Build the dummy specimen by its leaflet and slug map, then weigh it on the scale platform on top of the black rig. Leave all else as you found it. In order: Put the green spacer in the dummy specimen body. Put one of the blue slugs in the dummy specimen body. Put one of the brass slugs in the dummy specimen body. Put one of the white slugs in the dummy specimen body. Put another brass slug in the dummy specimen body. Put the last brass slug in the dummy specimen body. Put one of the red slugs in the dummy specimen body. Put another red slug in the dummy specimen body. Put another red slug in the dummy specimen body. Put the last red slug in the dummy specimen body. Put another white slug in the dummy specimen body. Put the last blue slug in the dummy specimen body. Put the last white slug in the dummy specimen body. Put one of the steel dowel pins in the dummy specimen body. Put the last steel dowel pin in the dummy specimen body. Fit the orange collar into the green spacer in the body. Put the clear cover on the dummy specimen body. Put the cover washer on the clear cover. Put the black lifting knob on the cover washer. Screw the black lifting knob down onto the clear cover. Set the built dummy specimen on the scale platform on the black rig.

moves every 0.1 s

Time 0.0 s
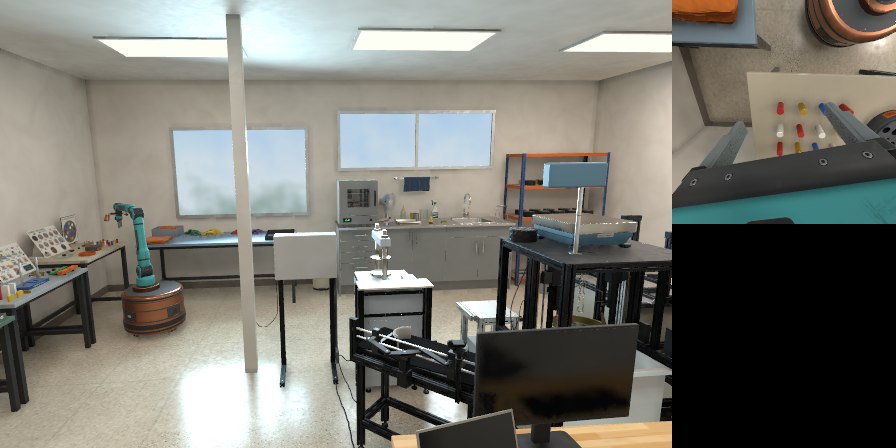C509 R000679999500600500534500406110

R501499499
R502498492500501502500
R503497481499503504500
R504496465498505507500
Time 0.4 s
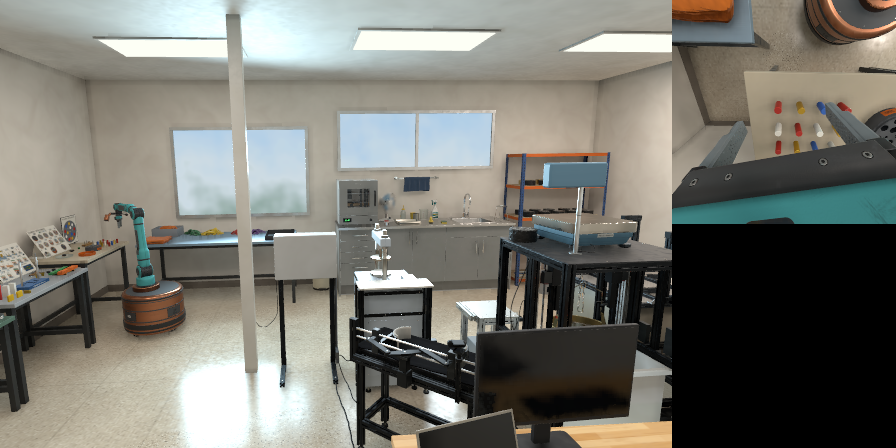C509 R000678999498600500532500405110

R506495449497507510500
R506494438496508512500
R507493431496509514500
R507493428496510514500
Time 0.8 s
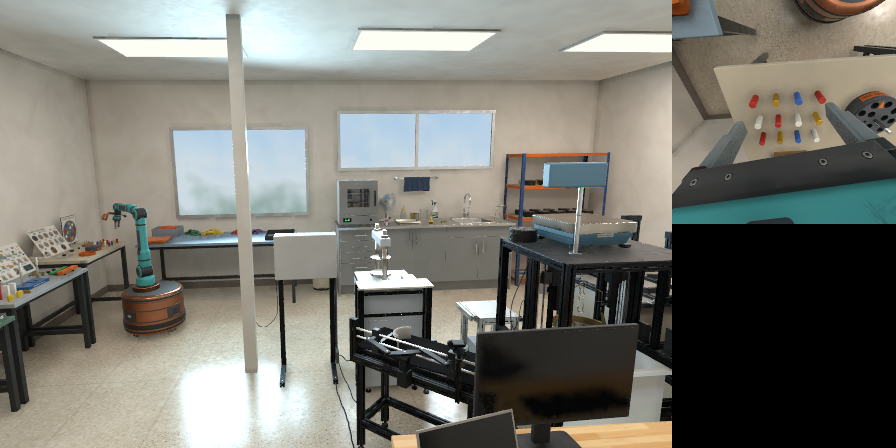C509 R000677999485599497524500403110

R507493428496510515500
R507493428497510515500
R507493428497510515500
R507493428498510515500
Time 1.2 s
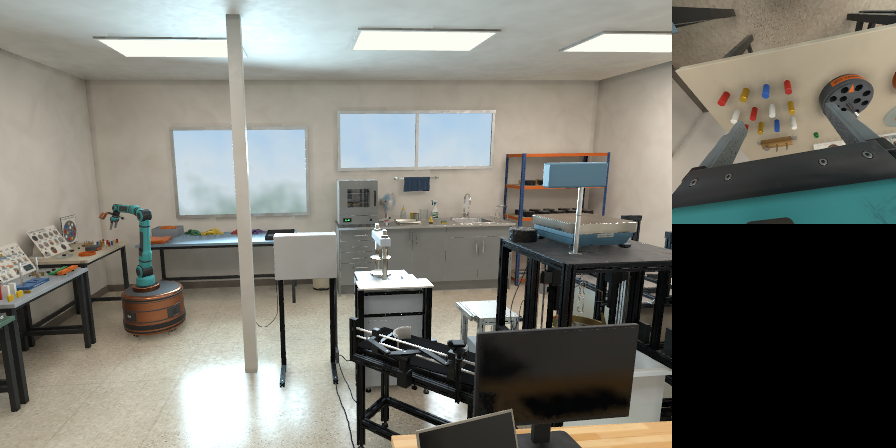C509 R000675999470595497513500401110

R507493428498510516500
R507492429498510516500
R507492429499510516500
R507492430499510516500
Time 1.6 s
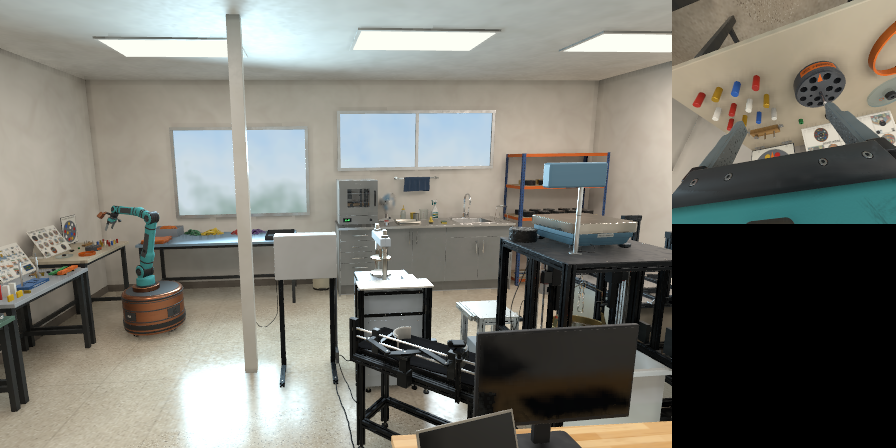C509 R000673999455589500501501400110

R507492431500510515500
R507492435500509515500
R507493439500508514500
R506493443500508513500
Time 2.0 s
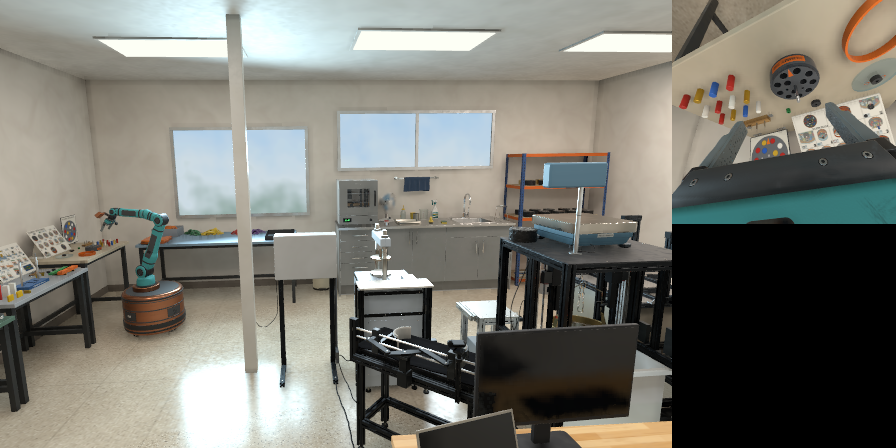C509 R000671999442581506491501400110

R506493447500507512500
R505494451500507511500
R505493454501506510500
R504494458501505509500
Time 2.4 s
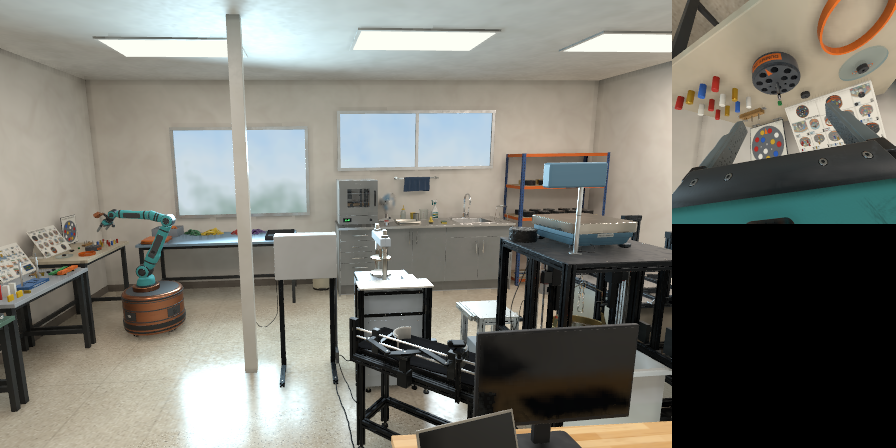C509 R000670999434574512482501402110

R503495464501504508500
R502496475500503506500
hold
hold
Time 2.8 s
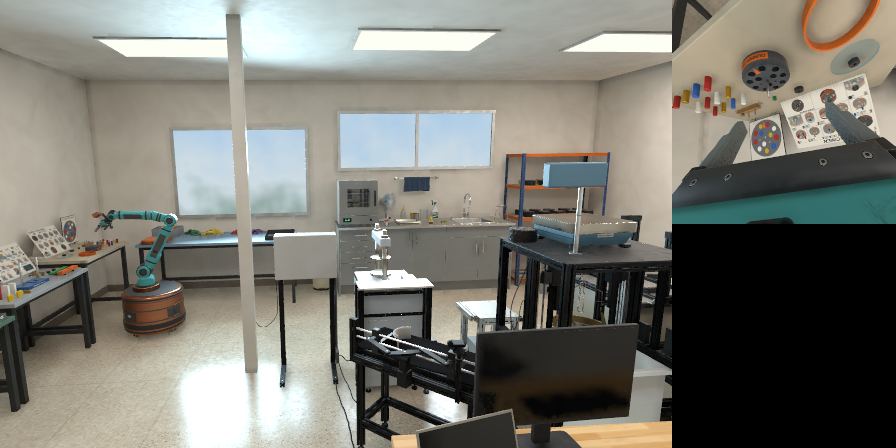C509 R000669999430569515479500402110

hold
hold
hold
R490505504500495497460
R478510507500489494460
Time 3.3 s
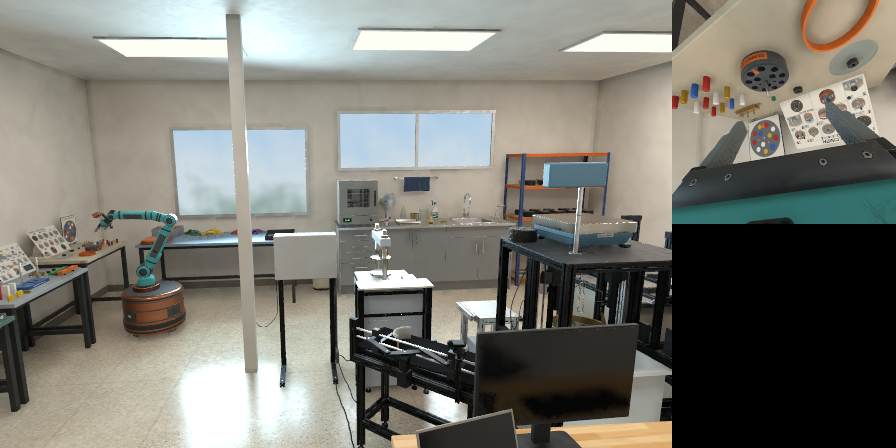C509 R000669999430570513481500402100

R463517512499481490460
R454520515499476488460
R447522519500472486474
R442525522501470485500
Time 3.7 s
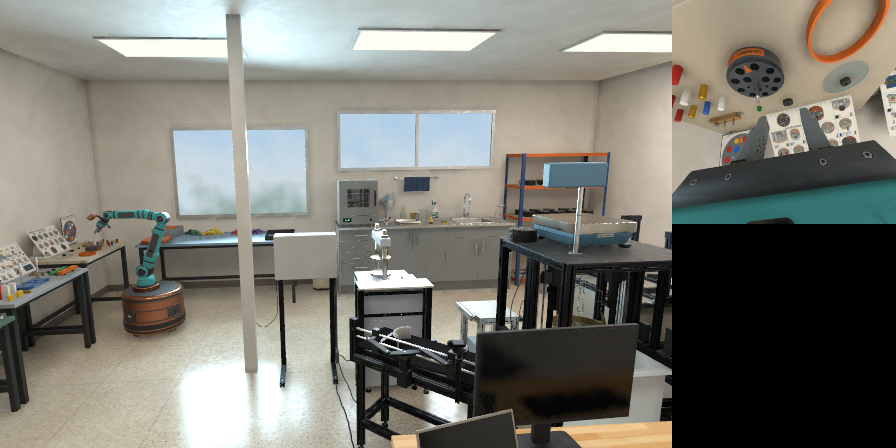C509 R000675999438578499503501400044

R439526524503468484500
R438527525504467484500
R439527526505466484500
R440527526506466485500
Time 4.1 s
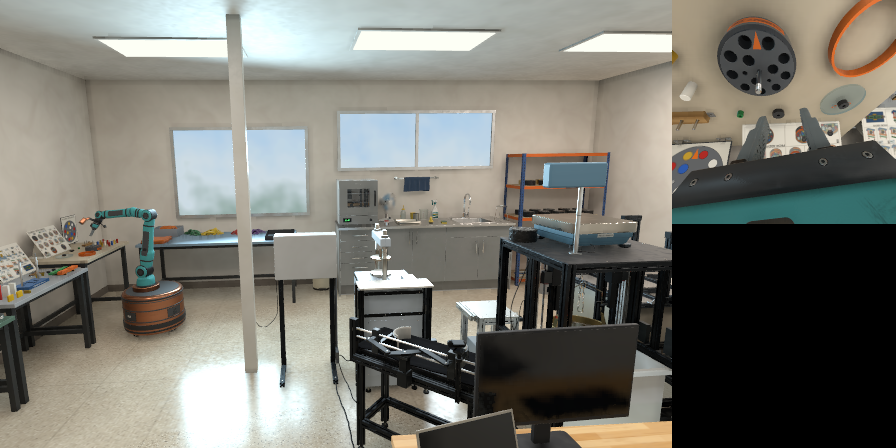C509 R000684999459589482542501409044

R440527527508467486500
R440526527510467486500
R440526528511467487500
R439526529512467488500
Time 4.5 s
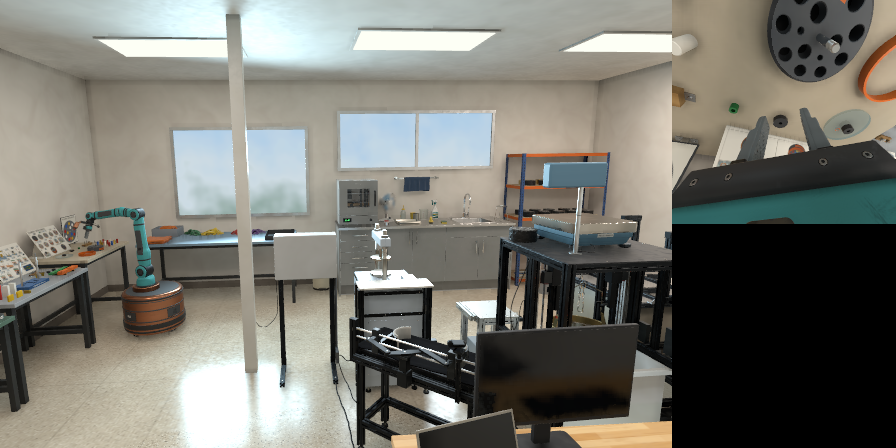C509 R000692999477595480568500427044

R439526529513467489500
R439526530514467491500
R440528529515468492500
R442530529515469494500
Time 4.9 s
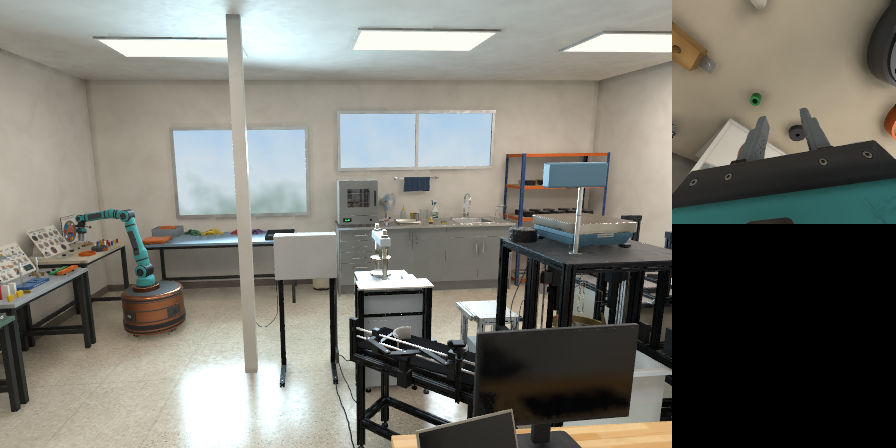C509 R000702999496599490592500460044

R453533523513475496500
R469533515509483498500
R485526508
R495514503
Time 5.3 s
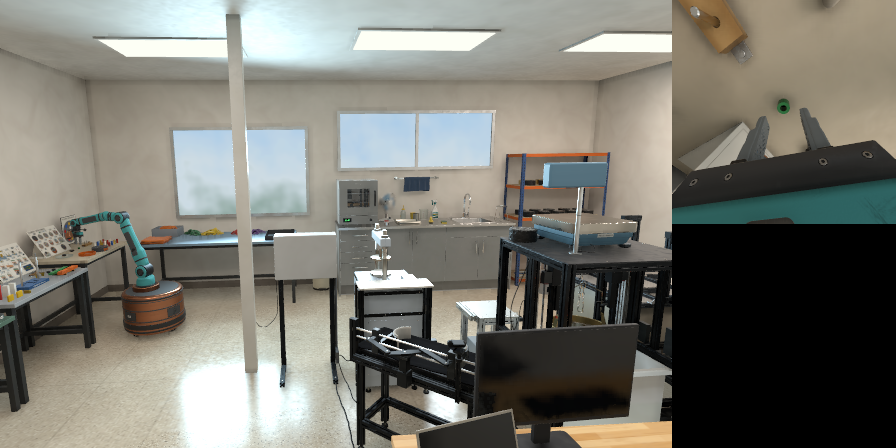C509 R000711999500600499597500478044

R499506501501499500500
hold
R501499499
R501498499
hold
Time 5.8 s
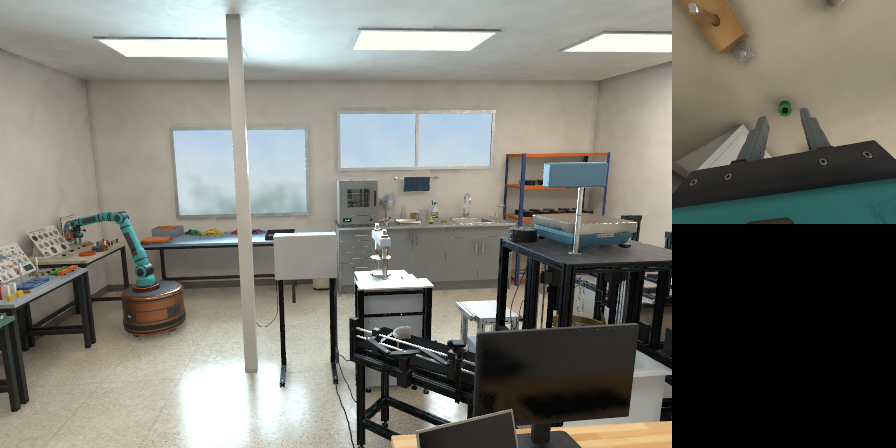C509 R000713999500600500598500479044

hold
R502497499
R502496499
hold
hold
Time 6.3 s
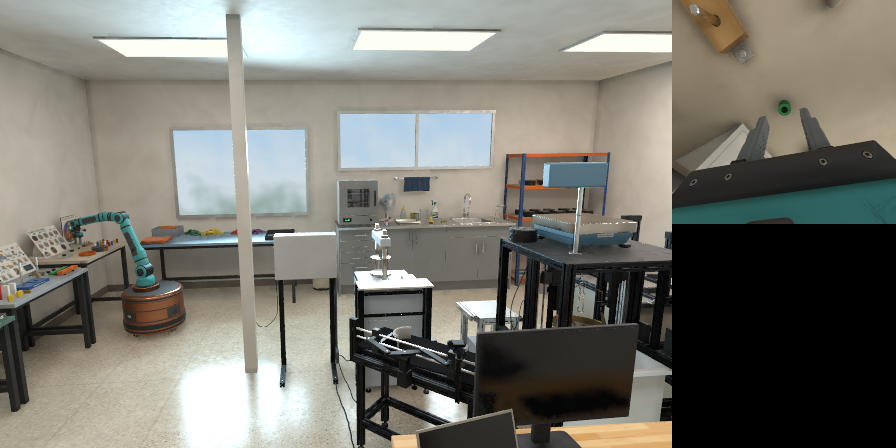C509 R000712999500600500598500479044

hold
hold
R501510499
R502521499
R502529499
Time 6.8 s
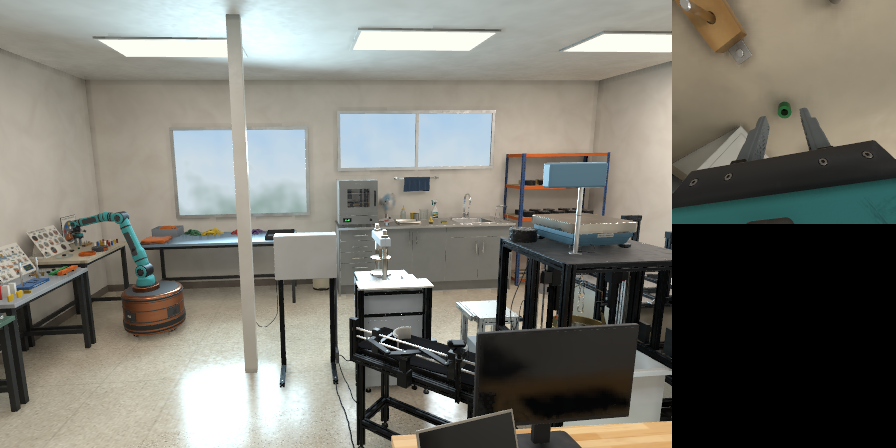C509 R000716999500600500598500478044

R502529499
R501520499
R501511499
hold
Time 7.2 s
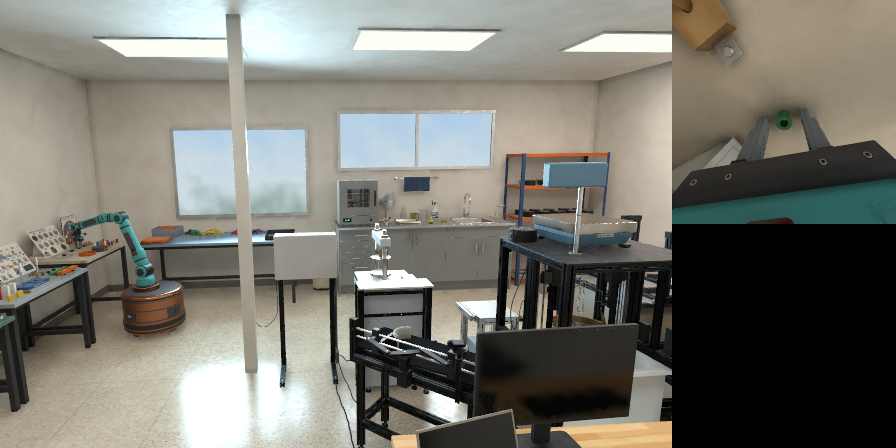C509 R000723999500600500598500478044

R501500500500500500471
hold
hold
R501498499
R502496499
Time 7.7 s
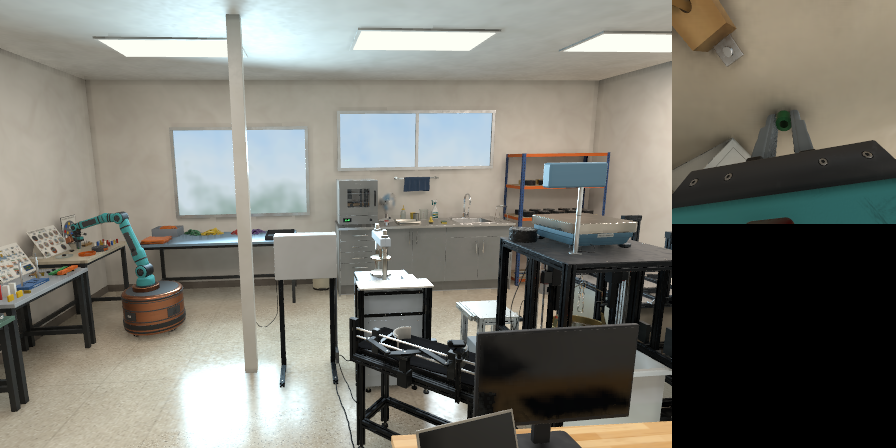C509 R000723999500600500598500478019

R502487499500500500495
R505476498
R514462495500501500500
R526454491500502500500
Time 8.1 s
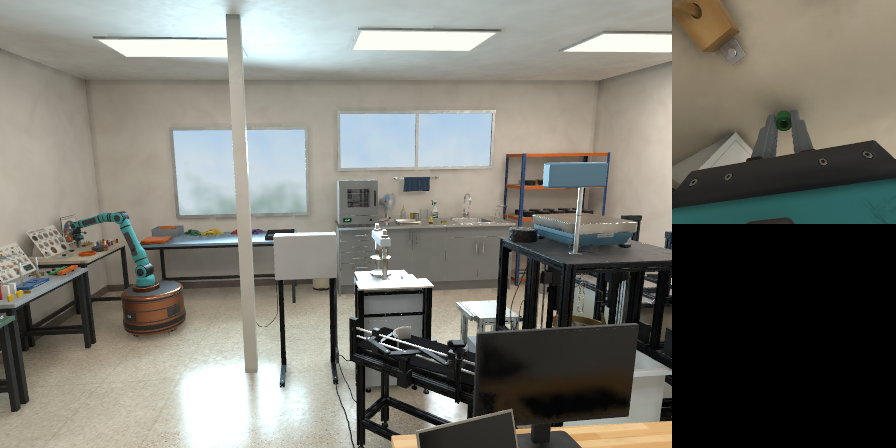C509 R000718999500600500598500478019

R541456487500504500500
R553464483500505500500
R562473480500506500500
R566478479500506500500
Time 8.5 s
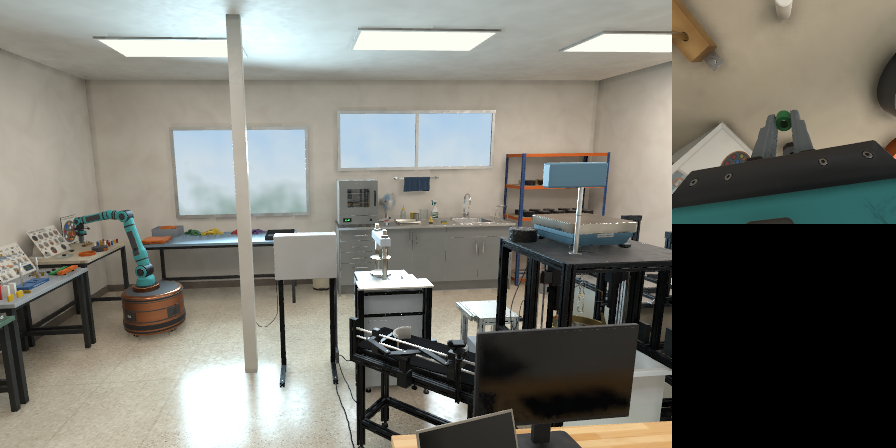C509 R000706999500600500596500474019

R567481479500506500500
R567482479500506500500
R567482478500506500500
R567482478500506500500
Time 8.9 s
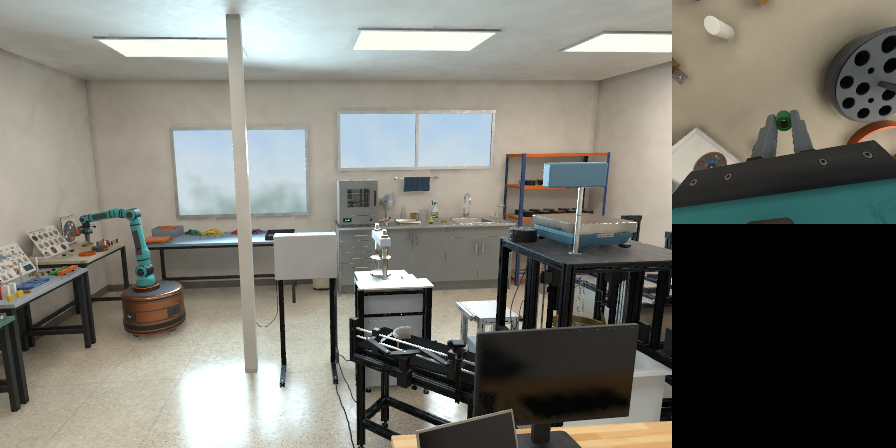C509 R000700999499600500595501467019

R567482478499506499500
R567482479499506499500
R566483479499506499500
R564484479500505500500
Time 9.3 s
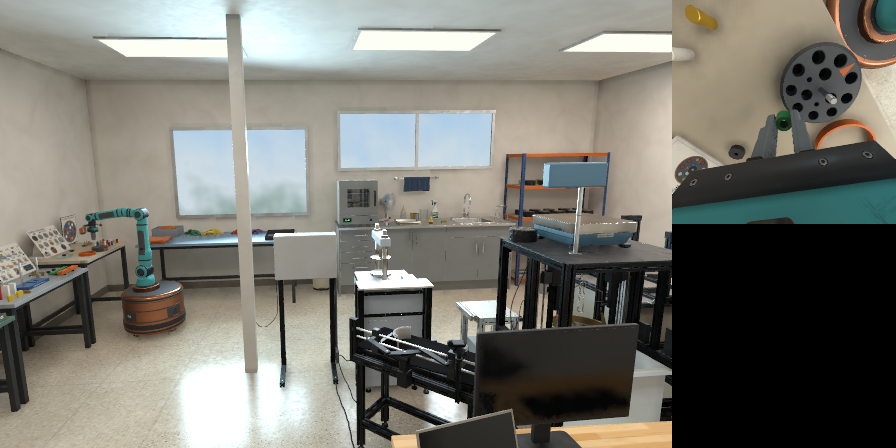C509 R000695999500600500592500461019

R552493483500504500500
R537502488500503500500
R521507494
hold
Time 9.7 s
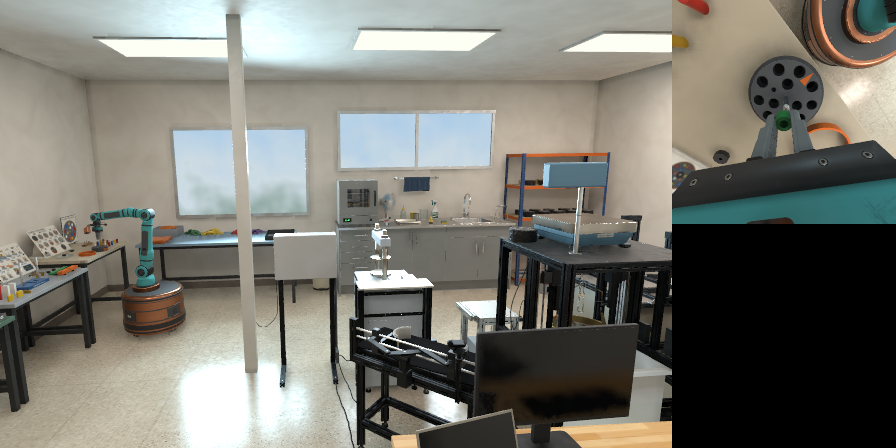C509 R000694999499600500591500458019

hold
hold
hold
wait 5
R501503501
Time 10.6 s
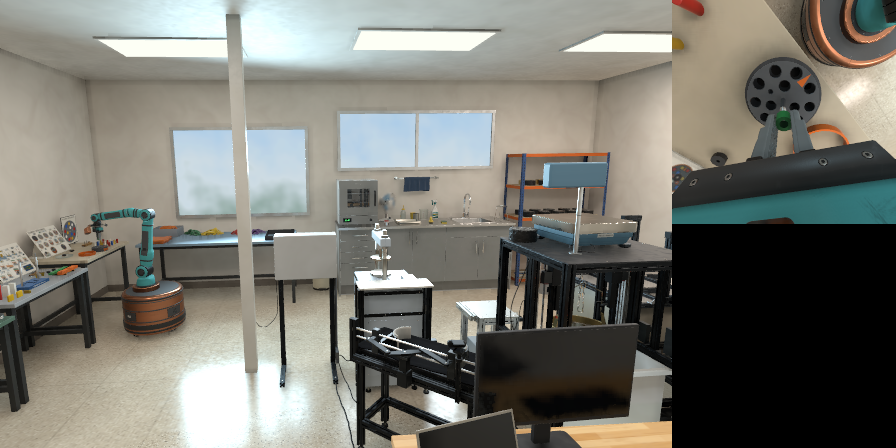C509 R000695999500600500591500457019

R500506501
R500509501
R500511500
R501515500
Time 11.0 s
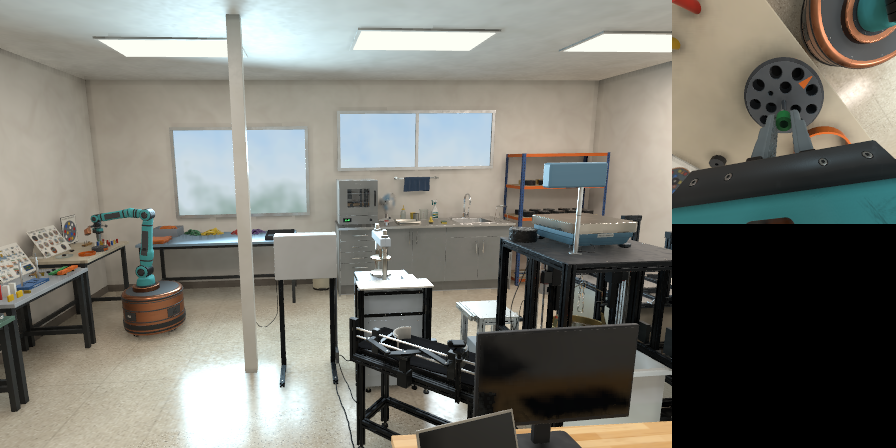C509 R000698999500600500591500457019

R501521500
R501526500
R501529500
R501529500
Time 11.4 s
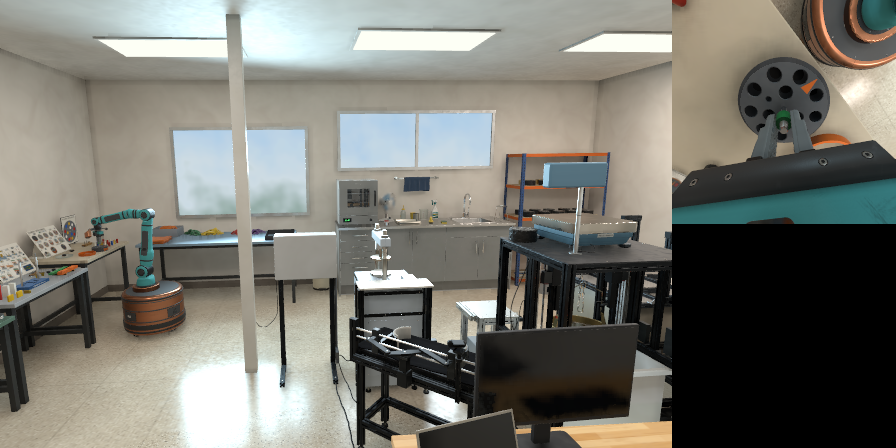C509 R000706999500600500591500457019

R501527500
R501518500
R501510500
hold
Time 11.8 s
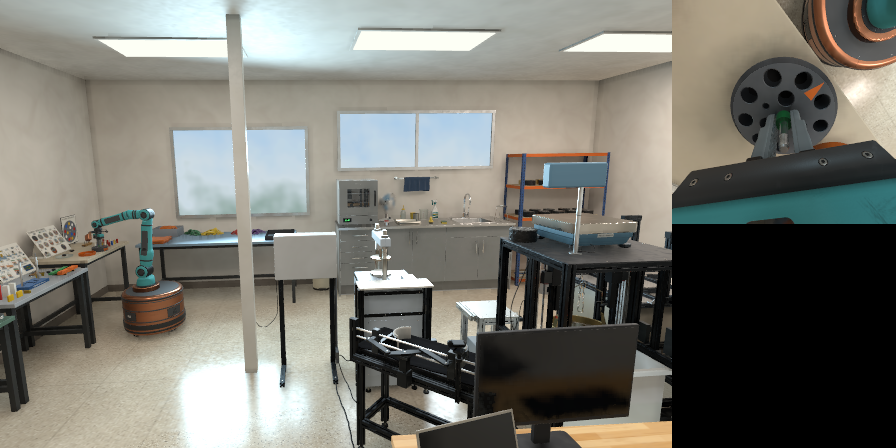C509 R000712999500600500591500457019

hold
hold
R501500500500500500513
hold
R501500500
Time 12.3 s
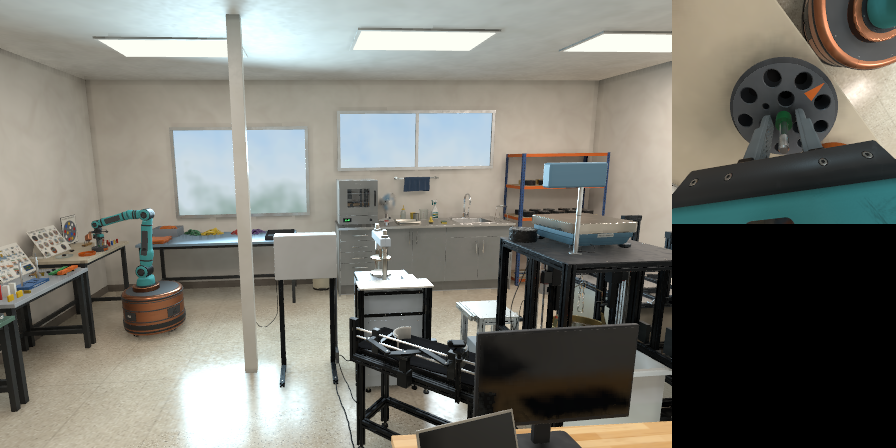C509 R000712999500600500591500457032

hold
R501493500
R501482500
R501466502
R501450505
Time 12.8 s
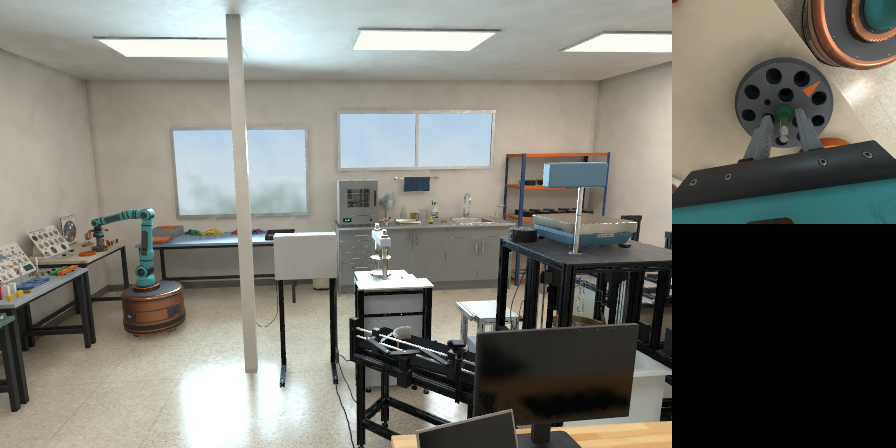C509 R000708999500600500591500458032

R499444516
R498448532
R496463548500500500510
R495481561
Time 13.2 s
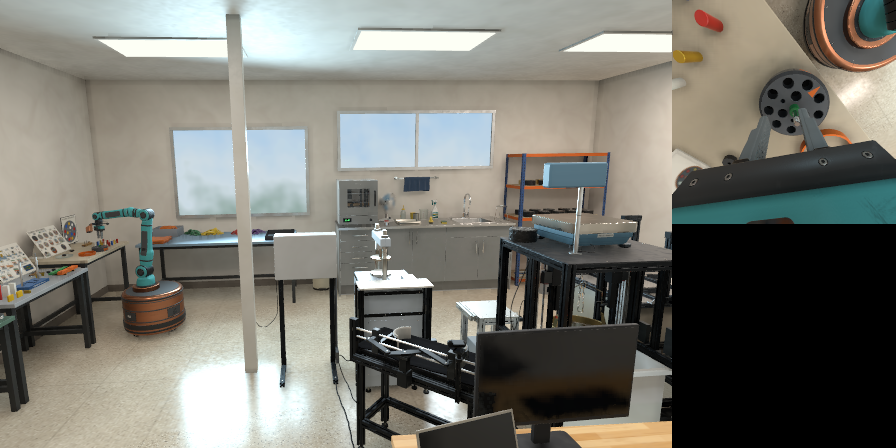C509 R000692999499600499591500458042

R494497567
R493507571
R493511572
R494512572501499500500
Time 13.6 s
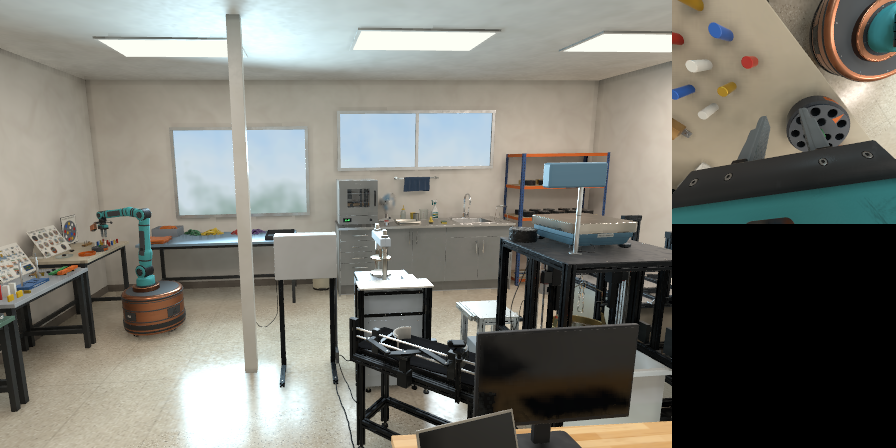C509 R000693999499600499591500458042

R494513572
R494513572
R494515571
R494519568
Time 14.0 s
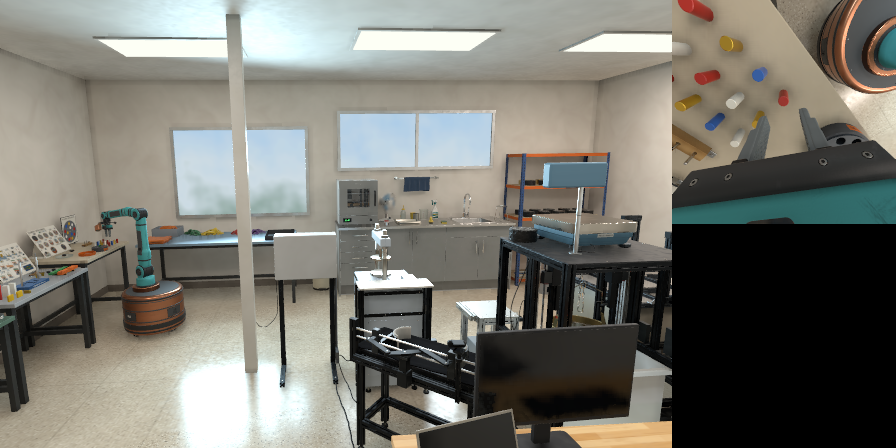C509 R000697999499600499591500458042

R496524557
R497528539
R499524522
R500516509
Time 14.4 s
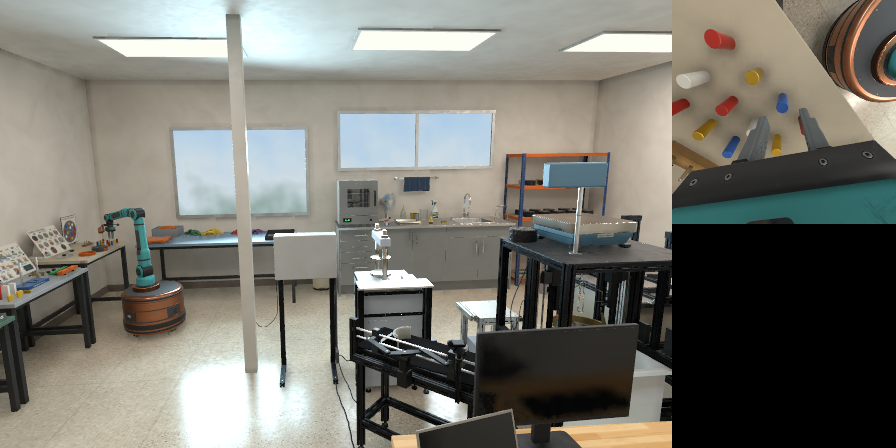C509 R000706999500600499591500458042

R501507503
hold
hold
hold
R501507500
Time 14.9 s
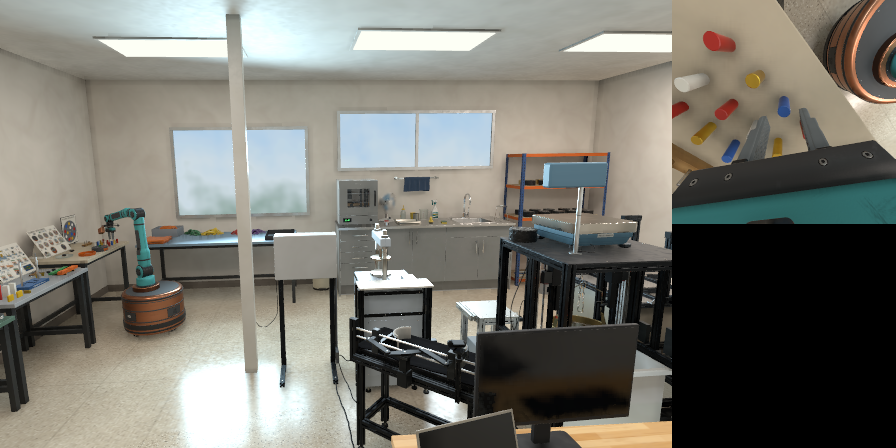C509 R000707999500600500591500458042

R501515500
R502522500
R502522500
R502516499
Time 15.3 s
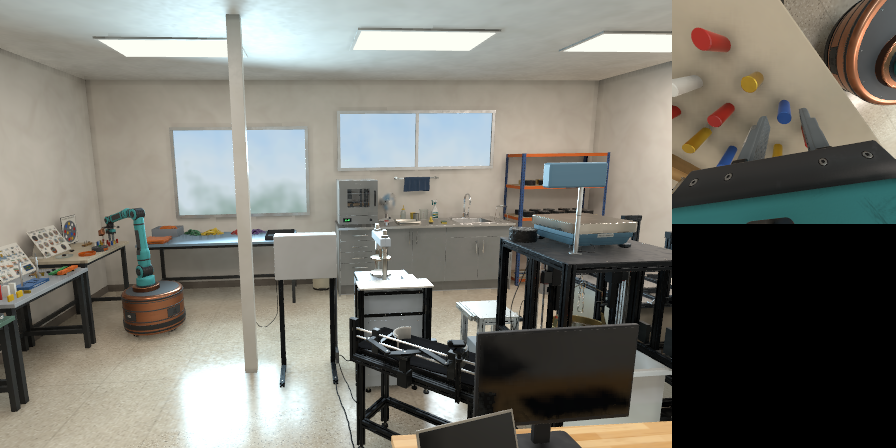C509 R000713999500600500591500458042

hold
hold
R501499500500500500472
hold
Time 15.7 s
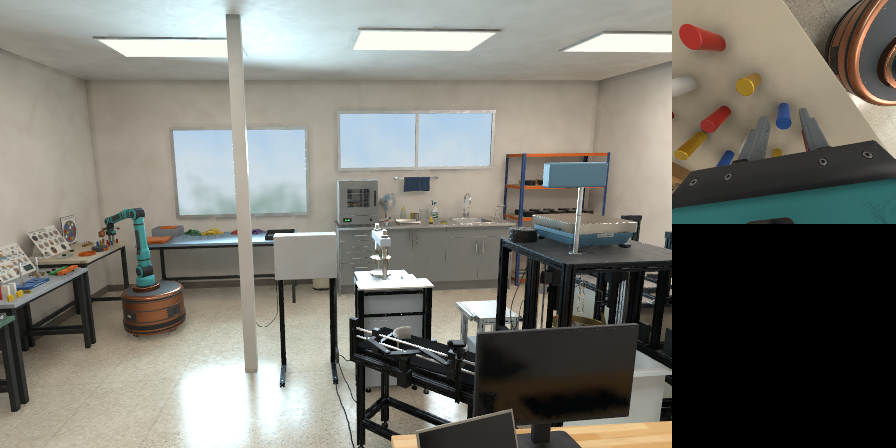C509 R000715999500600500591500458032

hold
hold
R501497499
R501488498500500500494
R502475496
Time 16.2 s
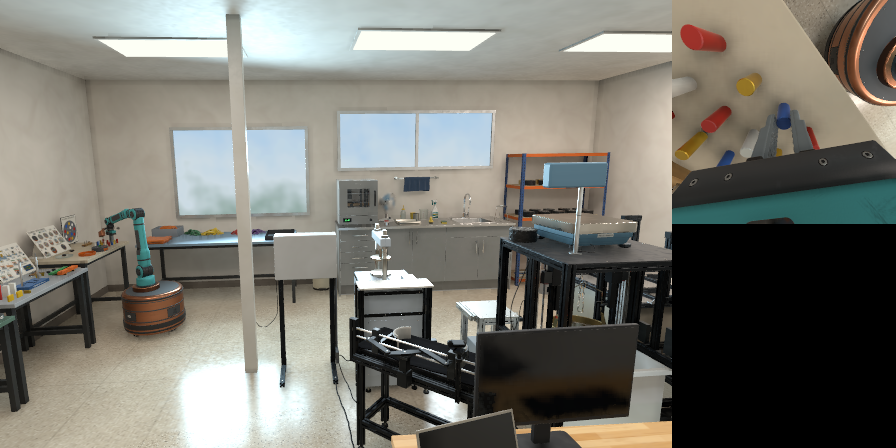C509 R000714999500600500591500458019

R503460487
R506451476
R509455459
R511465446
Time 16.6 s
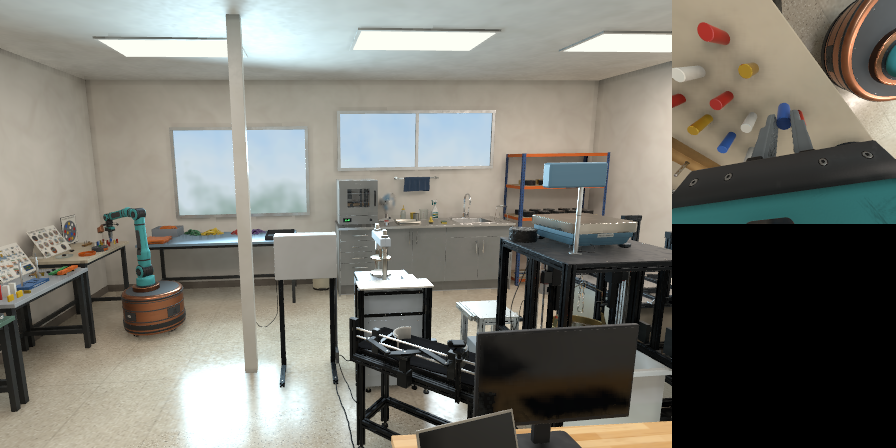C509 R000702999500600500591500458019

R513479436
R514488432
R515493429
R515495429
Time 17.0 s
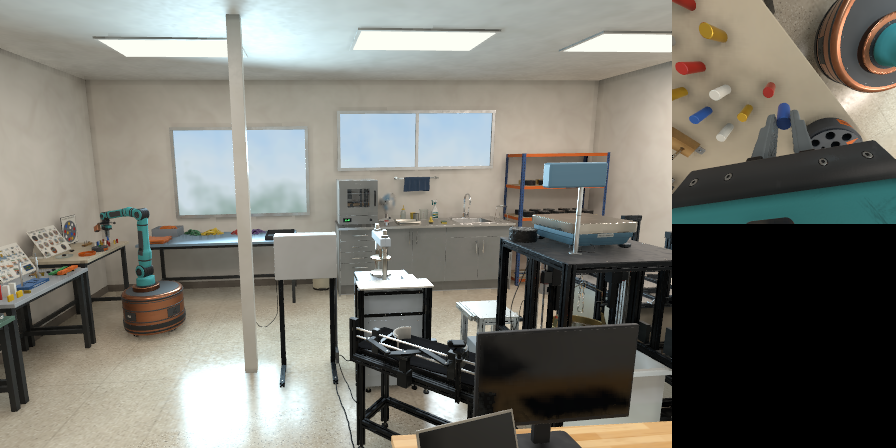C509 R000696999500600501591500458019

R515496428499501500500
R515497428
R514501429
R514505434
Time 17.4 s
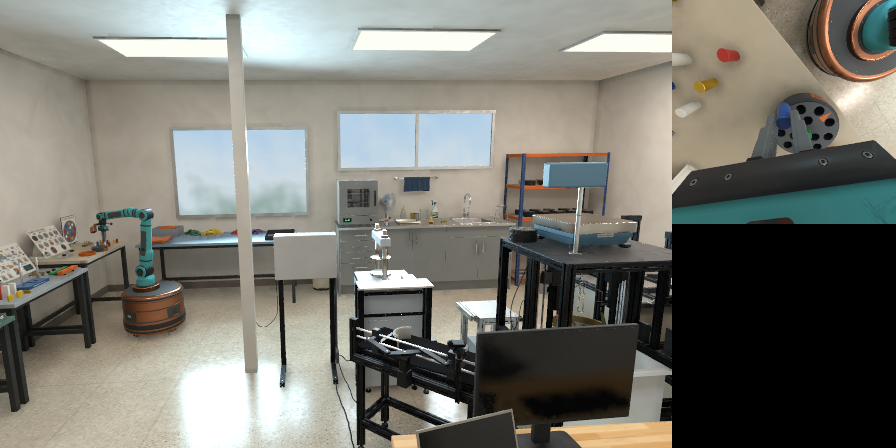C509 R000696999500600501591500458019

R511514450
R507520468
R504518485
R502511494
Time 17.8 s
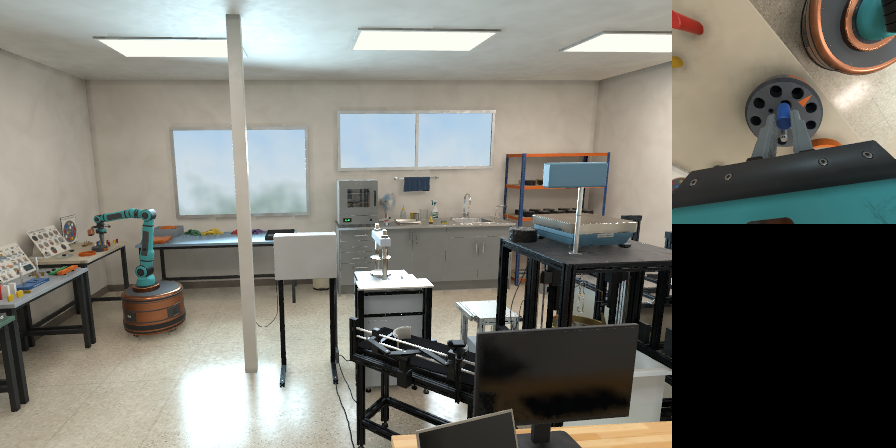C509 R000701999500600500591500458019

hold
hold
hold
R500502500
R500505500
